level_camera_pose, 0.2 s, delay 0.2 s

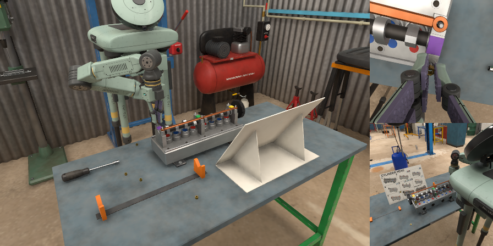R -135 465 926, 0 100 0, -73 0 -68, 6. Base. Camera 652, -1 47 88, 100 3 0
R466616481500600500427500432006 B500500500

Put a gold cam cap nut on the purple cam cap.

R466617481500600500427500432005
